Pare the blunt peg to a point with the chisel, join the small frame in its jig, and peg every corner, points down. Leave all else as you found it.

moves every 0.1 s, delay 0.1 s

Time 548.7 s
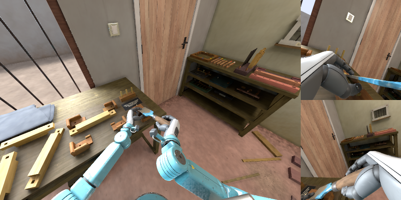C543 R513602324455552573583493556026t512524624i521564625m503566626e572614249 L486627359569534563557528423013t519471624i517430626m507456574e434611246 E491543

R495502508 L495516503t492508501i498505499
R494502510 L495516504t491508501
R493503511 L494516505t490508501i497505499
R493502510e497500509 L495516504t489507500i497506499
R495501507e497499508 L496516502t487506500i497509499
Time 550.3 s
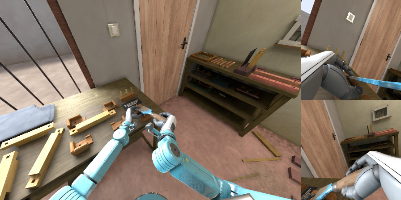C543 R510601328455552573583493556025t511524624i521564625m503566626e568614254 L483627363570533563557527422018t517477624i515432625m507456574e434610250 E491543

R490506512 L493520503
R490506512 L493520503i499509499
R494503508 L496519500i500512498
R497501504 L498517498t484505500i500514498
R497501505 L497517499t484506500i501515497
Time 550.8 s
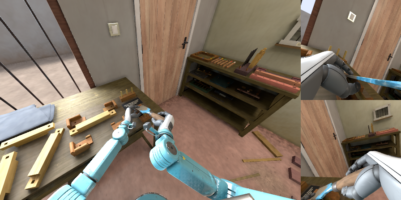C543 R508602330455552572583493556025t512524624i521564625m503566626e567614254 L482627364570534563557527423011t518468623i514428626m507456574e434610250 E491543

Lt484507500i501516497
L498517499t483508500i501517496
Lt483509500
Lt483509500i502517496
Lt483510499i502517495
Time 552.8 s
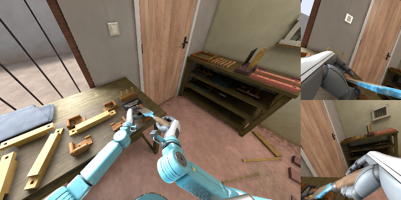C543 R514602322455552572582494556026t513524624i521564625m503566626e573614248 L486625358569535563556528422018t512478624i515433625m507456574e430610248 E491543

R497501503 L498518497496500498500t499502501
R497501504 L498518498496500499500i499500500
R496501506e498500506 L497518500i499501500
R496502508e497500507 L496517502t493505500
R495503509e496500506 L496516503i498503500
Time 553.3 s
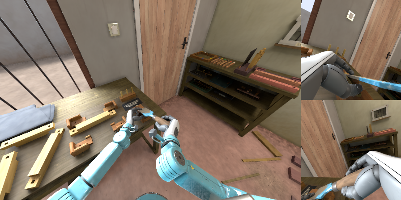C543 R513602324455552573583493556025t512525624i521564625m503566626e572614249 L485627358571534562557525422016t519474625i517430626m507456574e431610247 E491543

R494503510e495501506 L495516505t491505500i498504500
R493503511e494500506 L495516505
R494502509 L496516504t489504500i498507499
R494501508 L496515503t488504500i497508499
R493502510 L495516504i497509498
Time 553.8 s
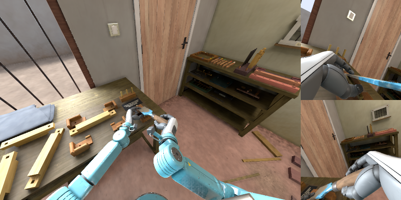C543 R511602326455552573583493556025t512525624i521564625m503566626e570614252 L484627360571534562557525422018t519475625i517428626m507456574e431610249 E491543

R493503511 L494516504t487503499i497509498
R492504512 L494517504i497508498e498499502
R491505513 L494517504t488501499i497508498e498499502
R492504512 L495518503t488501499e499500501
R496502507 L498517500i499512497
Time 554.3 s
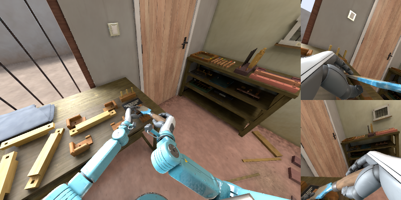C543 R509602328455553572583493556025t511524624i521564625m503566626e568614252 L483627362570534562557524422019t519476625i514426626m507456574e431609250 E491543

Lt485501499i500515497
Li500516497
Li501517497
Lt484501499i501518496
R499500501 L500511499498500502500t484500499i502519496
R499500500500501501500 L501506500499501503500t483500499i502520496
R500500499 L501501501500501503500t483499498i502520495
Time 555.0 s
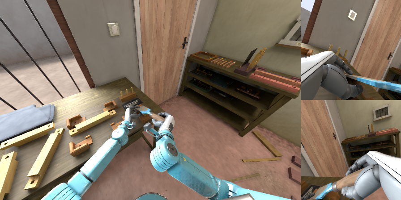C543 R509602329455552572582493556025t511524624i521564625m503566626e567614253 L482627362570534562557524422019t519476624i514427626m507456574e430609250 E491543

R501500498 L501496501501500503500t484498498i502519495
R504500496 L501496500501500503500
R506500493501500501500 L501498499t490497499i500508498
R506499491 L502500496t494498499i499502499
R506499491 L503501494t497499500i499498501
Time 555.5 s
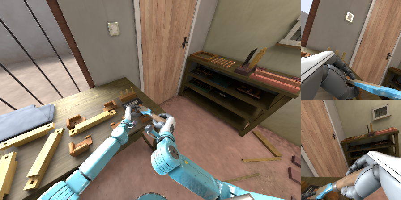C543 R510602326455552573583494556026t512524624i521564625m503566626e569614251 L483624362570536562556527421008t508474624i517445622m507456574e428608251 E491543

R507499491 L504502492501500501500t499500500i498495501
R507499490500500499500 L505502491t502502501i498493502
R506499491e507499497 L506501491t503504501i498491502
R506500492499501499500e506499498 L506501492501500501500t503505501i499492502
R505500494 L504501494t504504501i499494501e500501497
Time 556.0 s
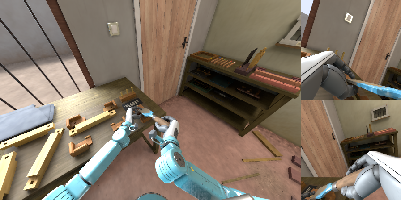C543 R513602322455551573583494556026t512524624i521564625m503566626e572614248 L485624358570536562555528422009t509472624i516439624m507456574e429609248 E491543

L502500497t504502501
Lt504501500i500498500
hold
Lt501499500
hold
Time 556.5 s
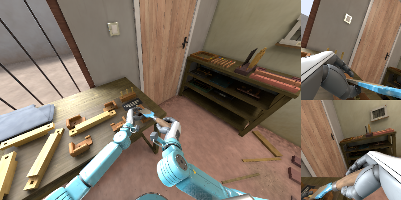C543 R514602320456552573583494555026t512524624i521564625m503566626e573614247 L487625357569536563555529422015t515475624i515433625m507456574e429610247 E491543

L500501499499500500500
R499500500 L501502498498500499500
L501501498
hold
hold
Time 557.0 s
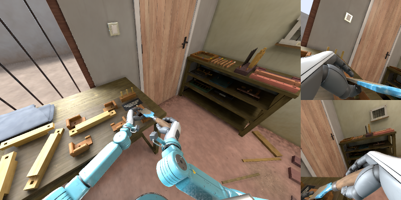C543 R514602320456552573583494555026t512524624i521564625m503566626e573614247 L487625356570536562556527422015t515474625i515432625m507456574e428610247 E491543

R501500501500497500500 L500502499
R502500501500495500500 L500503499
R501501502 L499508499499500499500
R499500503 L498512499497500497500
R497500503t502521493 L498517499496500497500
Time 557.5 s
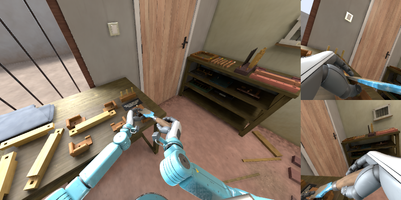C543 R514602321453552571581493558025t512525624i521564625m503566626e575613247 L487626356570536562556526421014t516474625i515432625m507456574e429610247 E491543

R497500504 L497521499495500498500
R496501506 L496521500t497502500
R494501509 L495519503i498504500
R492501511 L494518505t494503500i497506500
R491502513 L493518506
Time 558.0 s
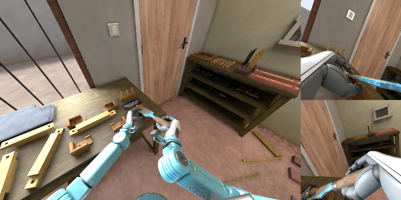C543 R513602323453552571581493558025t511524624i521564625m503566626e574614250 L485628358572534561556523421016t519473624i518428626m507456574e430610247 E491543

R492501512 L494518506t492503500i497509499
R492501511 L495518505t491503499i497511498
R491503513 L494518506t490503499i496510498
R490504514t506522495 L494519506t489502500i496510498
R490505514 L494519504t490502500
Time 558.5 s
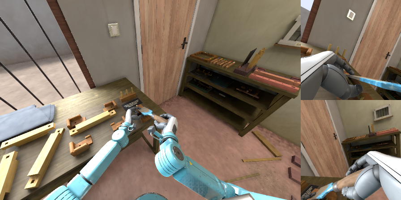C543 R511601326454552571581493558025t511524623i521563624m503566625e570614252 L484627361572534561556524421016t518475624i517431626m507456574e430610250 E491543

L495520503t490501500i497508498
Li497507498
Lt489501499i497511497
Lt487501499i498515496
Lt486502499i499516496
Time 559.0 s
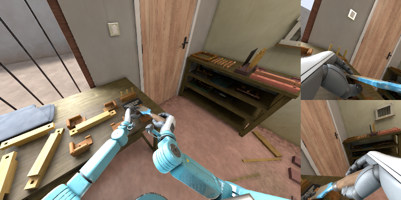C543 R509602328453552571581494559025t511524624i521563625m504566626e569614253 L483627362572534561557523421017t519473624i514426626m507456574e430609250 E491543

L500517497t486503500i500518496
R500500502 L500512498497500502500t485503500i500519496
L500507499499499503500i501520496
R500500501 L500501500501499504500t484503499i501521495e497499501
R501501500 L501497500502500504500i501519495
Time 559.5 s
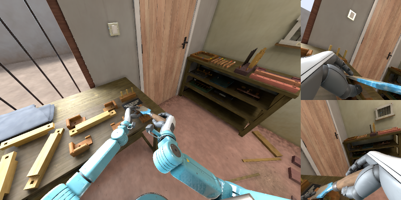C543 R509602328453552571581494559025t512524624i521563625m504566626e570614252 L482626362571534562557525421016t516475625i514430626m507456574e429609250 E491543

R504502496502500502500 L500497500
R506502493503500502500e514498493 L500499498
R507500492e512498495 L501500496500500502500t493501499i498503499
R506499492 L502501494t496501499i498498500
R505500492499500500500 L503503493t499502500i497495502
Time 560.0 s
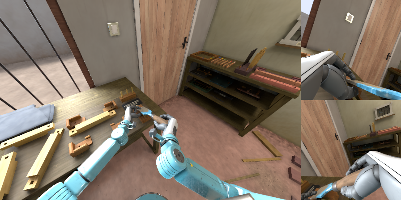C543 R511603325451550572581494559025t513524624i521564625m503566626e573613250 L483624361570536562556528422007t507474624i517446622m507456574e427608250 E491543

R505500492t502522493 L504503493t500503500i497491502
R505499493 L506502493501500501500t502504501i499490503
R505499494 L505502493t502505501i499492502
R503500496 L503502495t503505501
R501500498 L501501498t503504501i500498500
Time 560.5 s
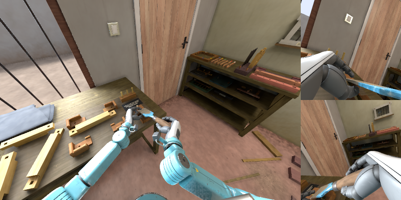C543 R514603322451550571581494559025t513524624i521564625m503566626e576613247 L485625358569536563556529422014t511474624i515434625m507456574e428610247 E491543

Lt503503501
hold
Lt502499500
Lt502497500
R500500501 L500500501t501497500 B499500499
B499501499
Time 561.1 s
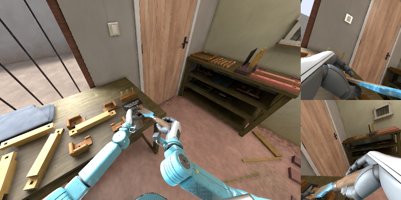C543 R514603321451550572581494559025t513524624i521564625m503566626e576613247 L485625357569536563556529422016t515476625i515433625m507456574e429610247 E491543

hold
R500500500500500499500t501521494
hold
hold
hold
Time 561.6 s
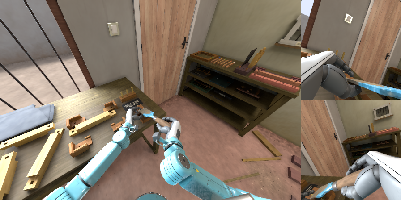C543 R514603322452551572581494559025t512524624i521564625m503566626e576613247 L485625358569536563556529422015t515474625i515433625m507456574e429610247 E491543

hold
R500499500e505497511 L500500500
Re511493523
Re513490531
Re513489532
Re510488530
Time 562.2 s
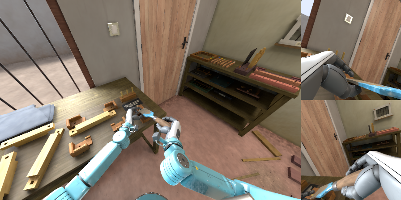C543 R514603322452550572581494559025t512524624i521564625m503566626e580611255 L485625358569536563556529422015t515474625i515433625m507456574e429610247 E491543

R500500500
hold
hold
hold
R500500501 L500500501 B499500500
R500499504 L499500504 B497500500
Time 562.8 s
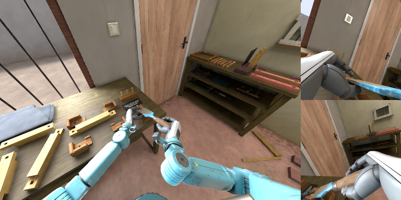C543 R514603322452550572581494559025t512524624i521564625m503566626e583608262 L485625358569536563556529422015t515474625i515433625m507456574e429610247 E491543

R499499507e500498507 L499500507 B493500500
R498499510 L499500510 B490500500
R498500511 L498499512 B488500500
R498500512 L497499513 B487500500
R498500512 L498500512 B488500500
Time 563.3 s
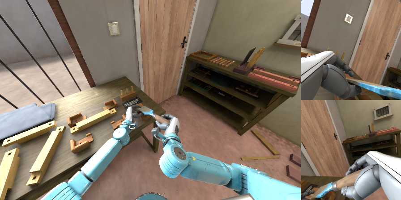C543 R513603326452551572581493559025t512524624i521564625m503566626e582607265 L484625362569536563556529422015t515474625i515433625m507456574e430609251 E491543

R499499510 L499500510 B490500500
R500499507 L499500507 B493500500
L500501503
R499500501 L500500501
hold
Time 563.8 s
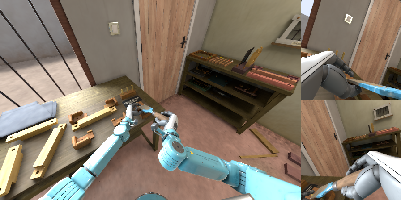C543 R513603330452551572581494559025t512524624i521564625m503566626e581606267 L484625366569536563556529422015t515474625i515433625m507456574e433607253 E491543

hold
hold
hold
R500499498499499500500 L501501498
R501498495499498499500 L503501496499500500500
R502498495499498499500 L503501495
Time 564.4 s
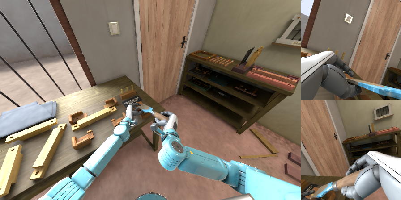C543 R512603330451551571580494559025t512525624i521564625m503566626e581606266 L484625366569536563556529422015t515474625i515433625m507456574e433608253 E491543

R501498496499499499500t501521494i500489496m501491496 L503502495499501499500
R500499500 L501507496498500498500
R498499502 L499512498497500497500
R497499504 L498515499496500497500
R497500505 L498519499495500498500
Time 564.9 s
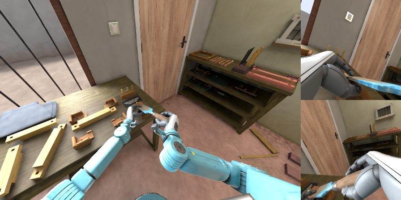C543 R512602329451552570579493560025t511524624i522563624m504566625e582606267 L485627364570535562556526421014t517473625i516432625m507456574e433608252 E491543

R496501506 L497519500t497502500
R495501508 L497518502t496503500
R494501509 L496517503t495504500i498505500
R493502511 L495517504t494504500i497505500
R493503512 L495517505t493504500i497506499
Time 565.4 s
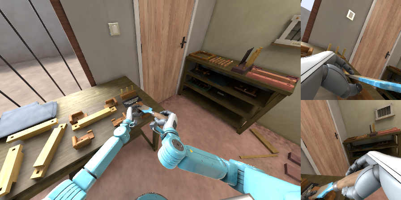C543 R511602331451552570579493560025t511524624i521563624m504566625e580606269 L484628365572534561556523421015t519472624i518429626m507456574e433608253 E491543

R494501510 L496516504t492503500i497509498
R495500508 L497516502t491503500i497511498
R494501509 L496517502t490503500i497512498
R493502510 L496517503t489503499i497512497
R492503511t504522494i499491497 L496517503i497512497
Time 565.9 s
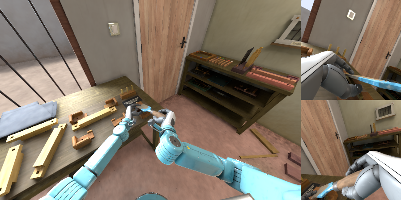C543 R510601333451552570579494560025t510524624i521563624m504566625e578606270 L483627368572534561556523421017t518474624i517428626m507456574e434608255 E491543

R493504511t506522494 L496518502t489502500i497512497
hold
Lt489502500i498513497
Lt489501499i499514496
Li499515496
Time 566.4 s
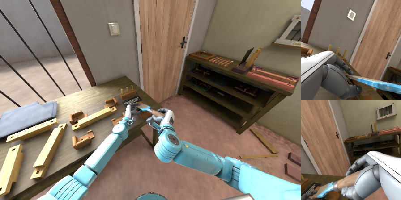C543 R509601335451552570579494561025t511524624i521562624m504566625e577606271 L482627369572534561557523421017t517475625i514428626m507456574e434607256 E491543

R499503504 L499520497t489501499i500516496
R502503499e505499499 L500520495i500517496
R505503495e507499497 L501520494
R506501494e506500496 L502520492i501518496
R506500493e505501496 L503520491t488501499
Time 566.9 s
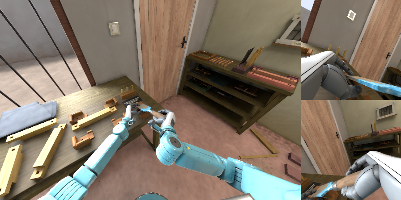C543 R510603332451552570579493561025t512524624i521563624m504566625e579606269 L483627368572533561557523421017t516475624i514429625m507456574e434607254 E491543

R505499494 L503520491t488501499i501518496
R505499495 L504520491t489503500
R506499494 L504520491
R507498492 L505520490t490506501
R506498493 L504520490t490509501
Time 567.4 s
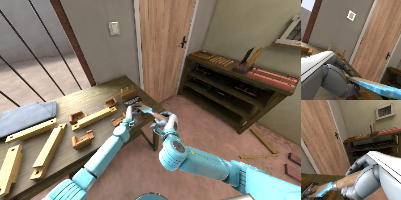C543 R512602329451552570579493561025t511524624i521563624m504566625e581606267 L484626365571533562557523421008t514469623i515435625m507456574e434608253 E491543

R503500497 L503520493
R502500500 Lt491511501i500511497
Lt491512500i500510497
Lt491513500i500509497
R501499500 Lt492514500i500508497
Lt492515501
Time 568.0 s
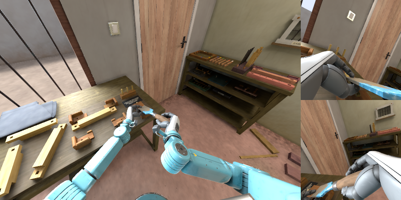C543 R513602328451552570579493561025t511524624i521563624m504566625e583606266 L485626365571534562557523421008t514469623i515436625m507456574e434608252 E491543

R500499503 L501520495t492516501i499507498
R497499509 L500520497t492516501i499506498
R494499513 L499520499t492517502i499506499
R492501513 L498520501t492517502i499505499
R492503514500500500500 L497520502t492517501
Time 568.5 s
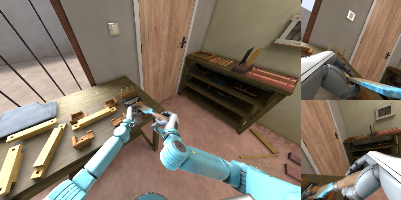C543 R512601330451552570579493561025t511524624i521562624m504565625e581606268 L484627366571534561557523421011t515472624i516435625m507456574e434608253 E491543

R491504515e494498508 L496520503496499501500i498504499
R491504515 L496520504i498505499e500498503
R492503512 L497519502t488508500e498498503
R491505514 L496520503496500502500t488506500e500499502
R491505516 L495520504t487503500e503500501
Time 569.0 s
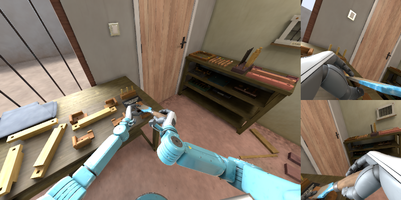C543 R510601333451553569579494561025t510524624i521562624m504565624e579606271 L483627368571533562557522421022t518482625i515433625m507456574e433607256 E491543

R493506514 L496520504t487501499i499505498
R498507506 L498520501t486498499
R504504496 L500520495t485497498i499507498
R505503495 L501519494t485495498
R506501495 L502519493t484495498i498509499
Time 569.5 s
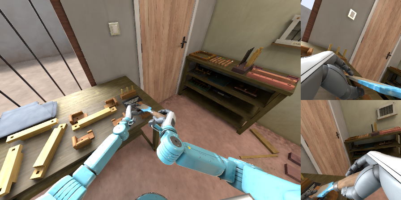C543 R510602333450552569579494561025t512523624i521561624m504565625e579606269 L483627368572533561557522421023t518481625i515430625m507456574e433607255 E491543

R506499493 L502519492t484494497i499510498
R507499493 L502519492t484496497
R506499493 L501519492t485498498i499509498
L500519494
R500499502 Lt486503499
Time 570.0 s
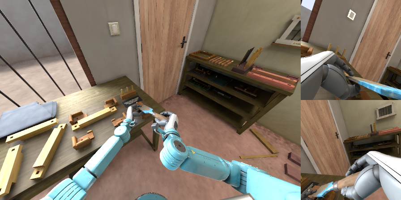C543 R512602330450552569579494561025t512523624i521561624m504565625e582606267 L485627365571533561557522421011t515471623i515432625m507456574e434608253 E491543

R497499505 L498519496t486505499
R496499507 L497519499
R495500509 L495519501t487507500i499510498
R494501510 L495519502t487508500i499510498
R493502511e495499508 L494519503t487508500i499510498
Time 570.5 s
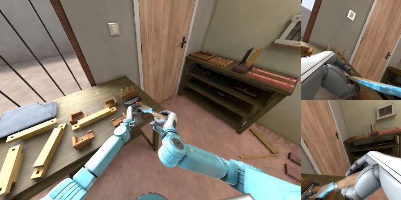C543 R511602332450552569579494561024t511523624i521561623m504565624e580606269 L484627366571534561557523421012t515471623i515431626m507456574e434608254 E491543

R493503513 L494520504t487508500
R492504514 L493520504
R491505515 L493520504i499508498
R492505513 L494520503
hold
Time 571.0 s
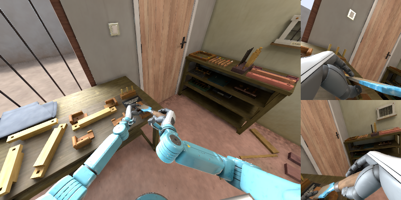C543 R509601334451553569579494561024t511523624i521560623m504564624e578606272 L483627369572534561557522421016t516476624i515434625m507456574e433607256 E491543

R493506512 Li499507498
Li499506498
Lt487502499
Lt487501499
R496507508 L497515501498498504500i498505498
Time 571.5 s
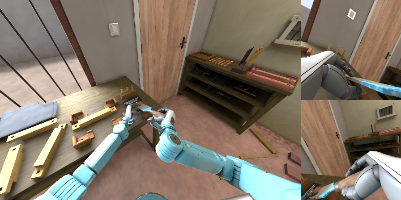C543 R509601335451553569579493561024t511523624i521560623m504564624e578606272 L483627369572533560556522420017t516477625i515434625m507456574e433607257 E491543

R498507504 L498510500500498505500i499505498
R501506501 L498504501501499505500t488500499i499504498
R502504498 L499499501502499504500i499504499
R503502497500500500500 L500498498502499504500t488498499
R504500496 L501499494502499503500i499498501
